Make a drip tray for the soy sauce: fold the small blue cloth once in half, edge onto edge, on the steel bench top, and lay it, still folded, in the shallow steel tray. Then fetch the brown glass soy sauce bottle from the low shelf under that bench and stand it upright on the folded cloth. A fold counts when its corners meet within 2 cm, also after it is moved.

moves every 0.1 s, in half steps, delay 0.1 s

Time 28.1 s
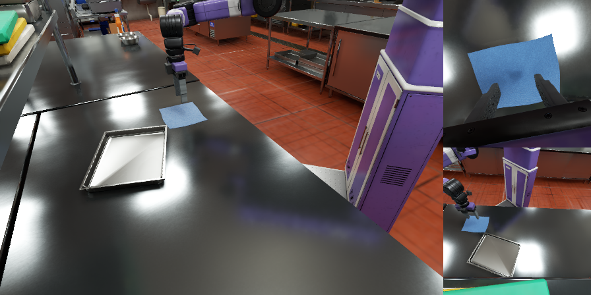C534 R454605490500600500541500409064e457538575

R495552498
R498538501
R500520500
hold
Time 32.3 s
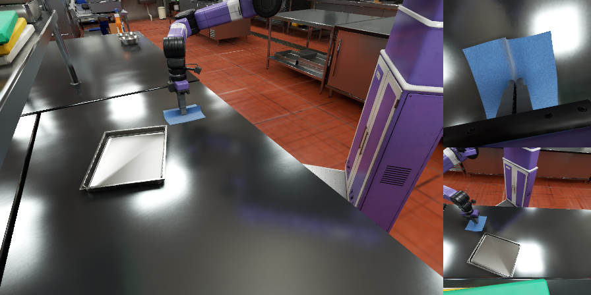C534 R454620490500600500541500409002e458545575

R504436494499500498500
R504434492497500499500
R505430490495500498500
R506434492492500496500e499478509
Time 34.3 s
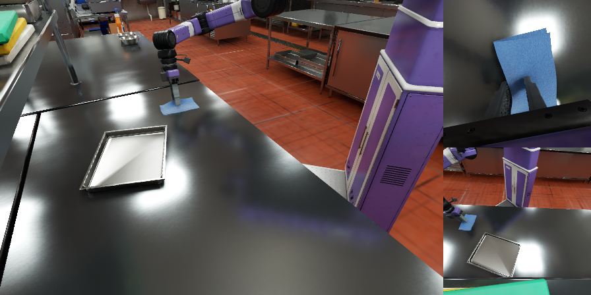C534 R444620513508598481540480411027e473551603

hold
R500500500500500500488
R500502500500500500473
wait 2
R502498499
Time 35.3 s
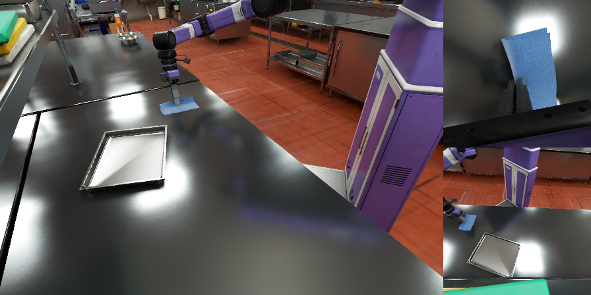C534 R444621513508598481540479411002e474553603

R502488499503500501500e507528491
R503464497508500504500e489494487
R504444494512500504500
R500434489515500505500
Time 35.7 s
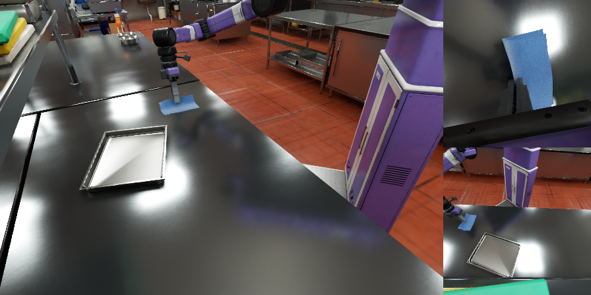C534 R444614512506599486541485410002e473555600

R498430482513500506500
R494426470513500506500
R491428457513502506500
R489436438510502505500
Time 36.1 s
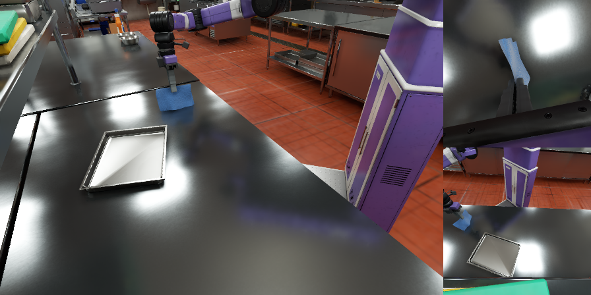C534 R443599506502600496540496409002e463542590

R485452421503504503500e462470416
R481474403496506499500e469490413
R479492393493508498500e476498413
R480498390491510499500e481500411
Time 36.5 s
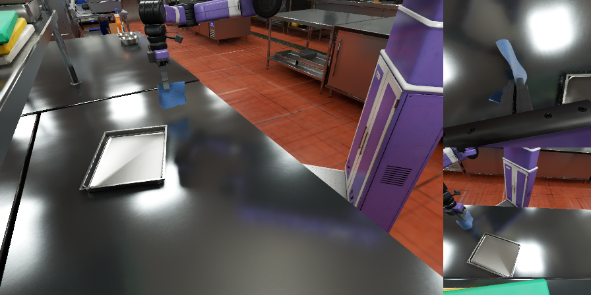C534 R439593489502600496537496407002e457538576

R480500388489510500500e487504409
R480500388489508498500
R480500390489508498500
R479498391489510500500
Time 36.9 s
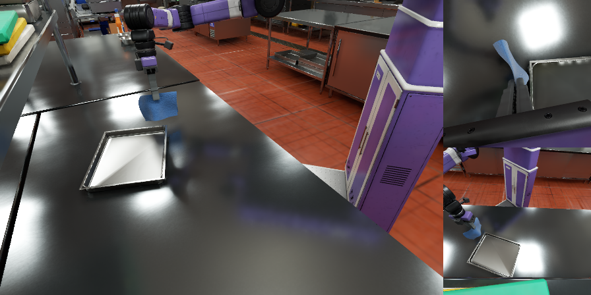C534 R434593464504599489531489406002e454538555

R478498389489510500500
R480500388489508500500
R479500391487508500500
R479498391487510500500
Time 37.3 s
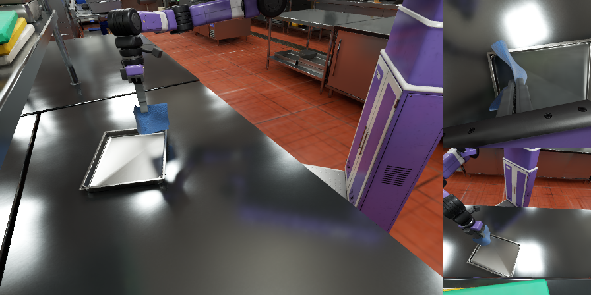C534 R430594440505598482525482405002e455536534

R479498391489510500500
R477498392489510500500
R478502408489508500500
R480520448492506501500
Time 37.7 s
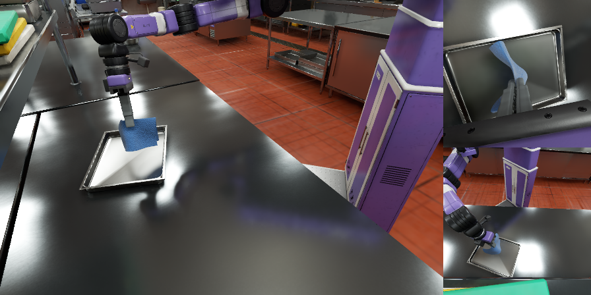C534 R425594416506597475517474405002e462533510

R480534492492506503500
R483542529
R488544551
R490544556497500499500e477544561
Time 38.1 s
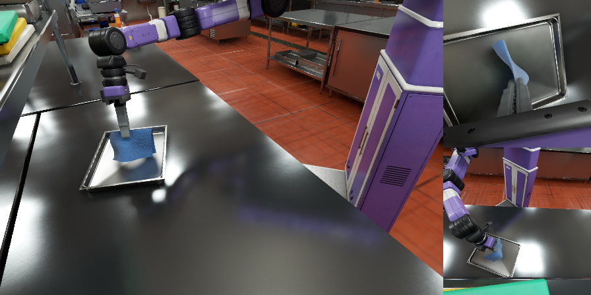C534 R421603417504596471515471406002e463538510

R491540554e484542557
R494534549
R496530542
R495528540
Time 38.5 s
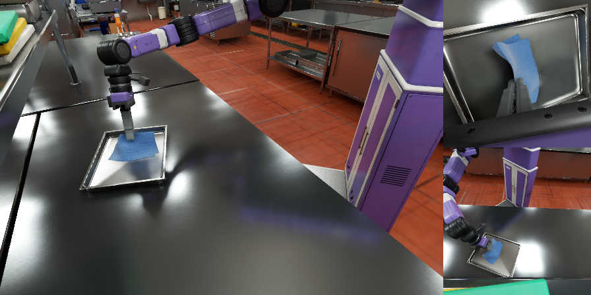C534 R419612427504595470514469406002e460546522

R495528540
R495528540
R497524535
R498512520
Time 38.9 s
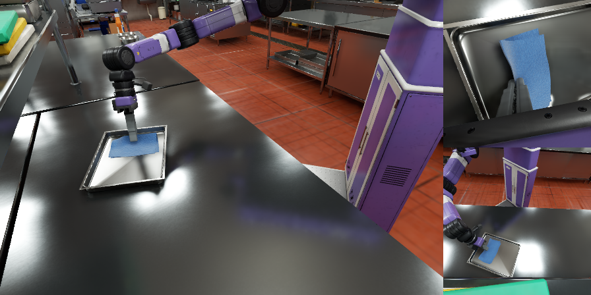C534 R418618436504595470514470406002e459550529

hold
hold
hold
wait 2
R501494504
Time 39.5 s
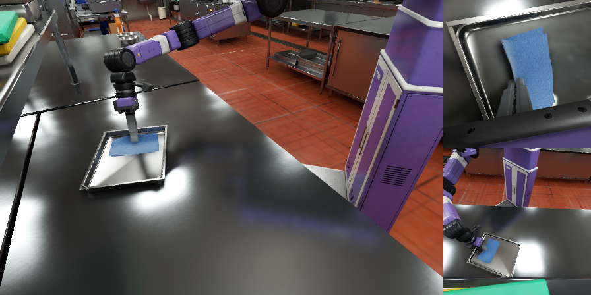C534 R418619436504595470514470406002e459551530

hold
R501496502
hold
hold
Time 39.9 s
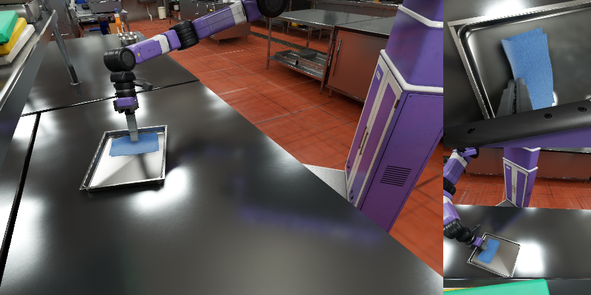C534 R418619436504595470514470406002e459551530

hold
R503496501498500501513
hold
hold
hold
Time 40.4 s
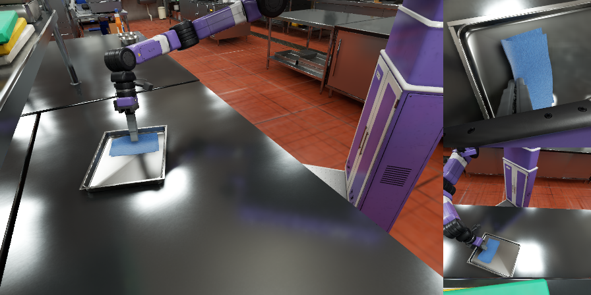C534 R418619436504595469515469406012e459551531

hold
hold
R501494502500500500507
R499488504
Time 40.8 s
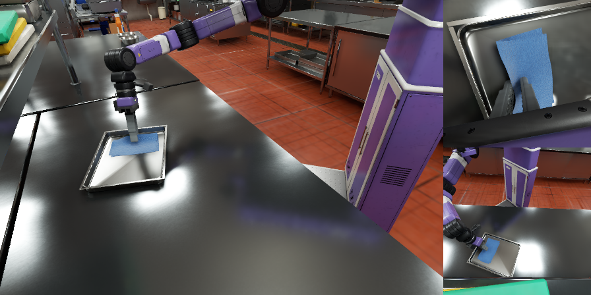C534 R418619436504595469514469406022e459551531

R500480511502500499507
R499470522504500501500
R499456522511500502519
R501438508522500503500
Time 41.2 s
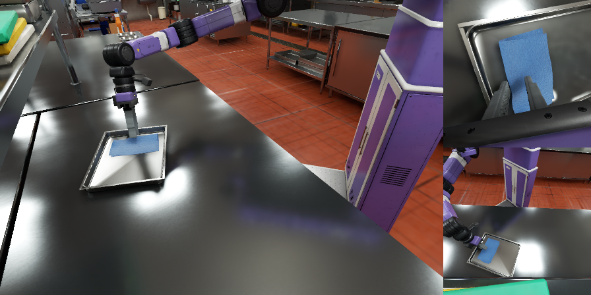C534 R417614439504596472514472405039e458549532

R502422489529500505540
R506410470530500506500
R508422470525500504500
R507458483
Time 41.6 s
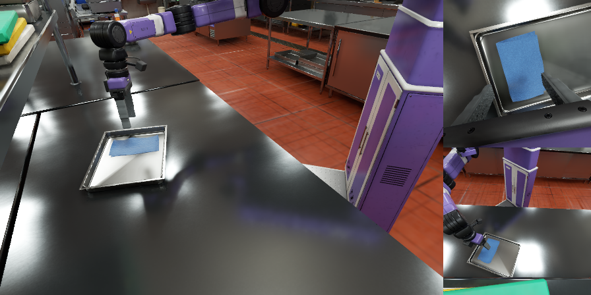C534 R418598435501600492515491402088e459534518

hold
R499496504
hold
R523496494499500496493
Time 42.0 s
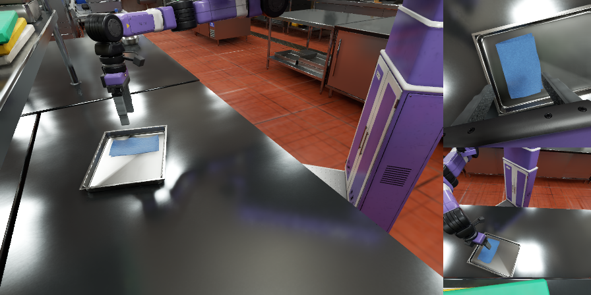C534 R418595435501600495515495401088e461530512

R569492478495502485500
R603490468491502475487
R613490465490502472500e501532504
R614490462490504472494
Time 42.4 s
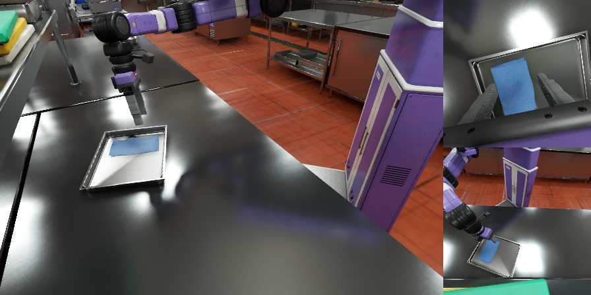C534 R434594429513599490513489401075e461532513

R613490460493504473500
R611490461494504472494
R613492460494504472500
R611490461495506474494
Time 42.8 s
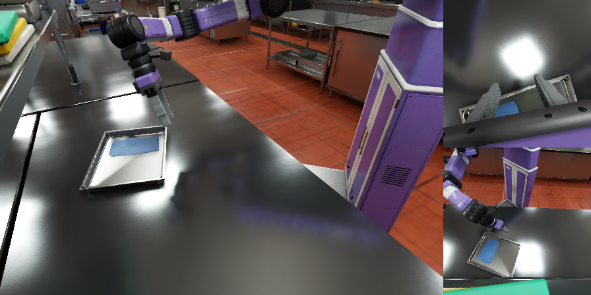C534 R458592420532593484507481402063e462539512

R610492463498506475500
R608494464498508477493
R609494462499508479500
R609494462501508478500
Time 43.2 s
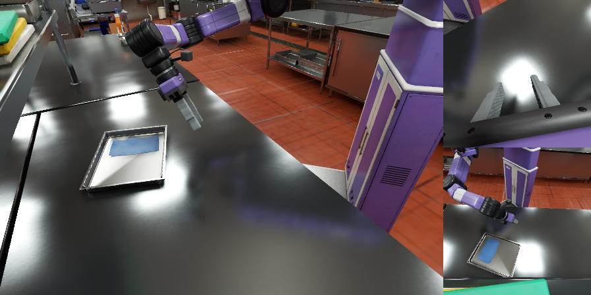C534 R485591410548585480497479402050e466546507

R609498462502510480500e526534472
R608498462502510482500
R608500462501510485500
R606502463501512485500
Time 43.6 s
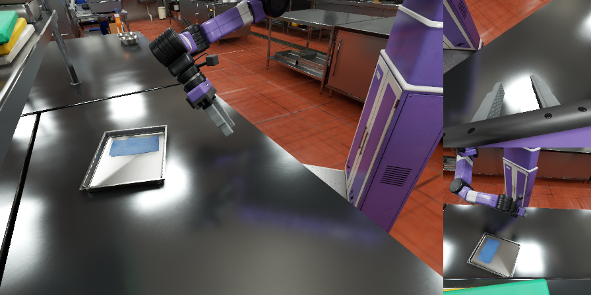C534 R505591402557579478488482402050e470551502

R606504465502512487500
R606504465500512489500
R606506465500512489500
R604508465499512490500
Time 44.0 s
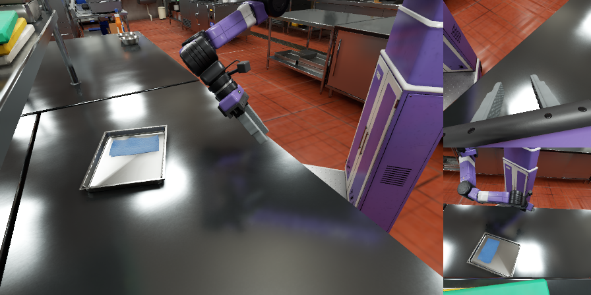C534 R528593394562574474478485404050e476556496

R604510465497514492500e536530475
R605508467497514492500
R607510467495514491500
R604512465492514490500
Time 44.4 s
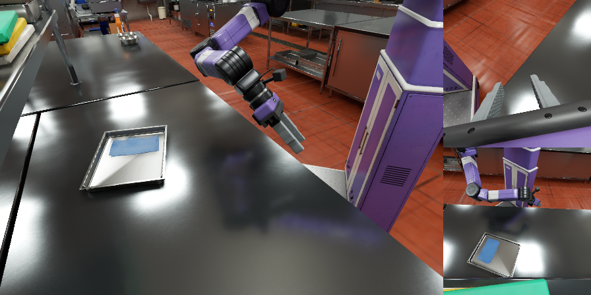C534 R551596386564570467467486407050e484561490

R605514467490514489500
R604514465487516488500
R604516465486516486500e551546488
R604516465483516483500e557552493
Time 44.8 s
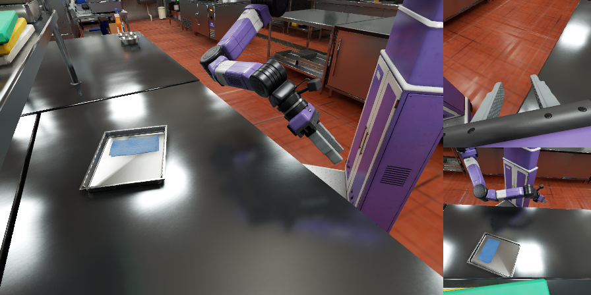C534 R574599378565561455456482412050e493568486

R602518464480516479500e561556498
R602520464478516478500e566560502
R600524465477516476500
R599530469476516474500
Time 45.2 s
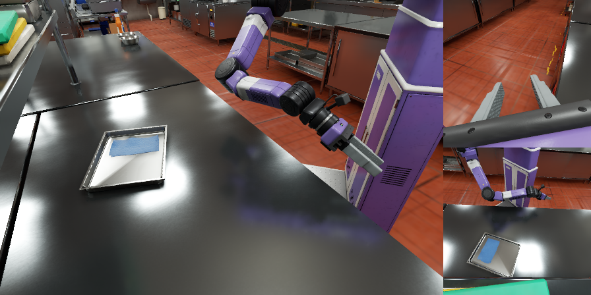C534 R600605369568541439442478422050e510582484

R594538473474518475500
R585548489475520477500
R570562513477522476500
R541564543481524477500
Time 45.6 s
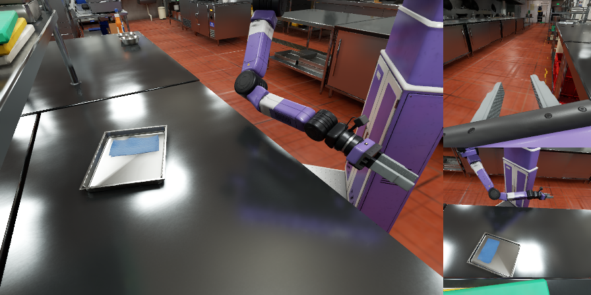C534 R619615366564517425428478434050e529596489

R495550572484526478500
R470532572487524481500
R478512540
R491500512
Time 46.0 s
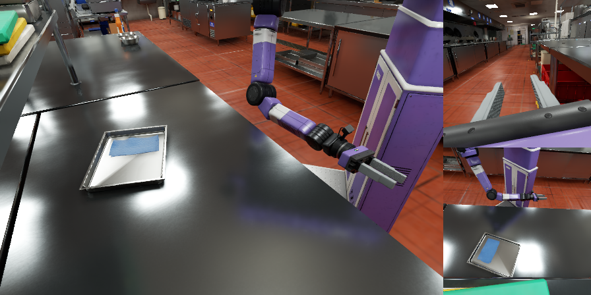C534 R617623379553503415417483447050e538610508

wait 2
R500498500
hold
R500500500
R500502500
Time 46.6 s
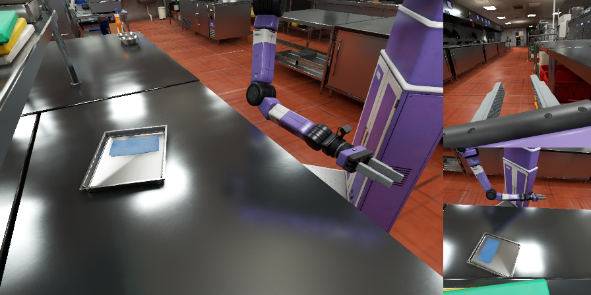C534 R616623379553502415417482448050e539611510

hold
hold
hold
R501502502
R501512502e503514501
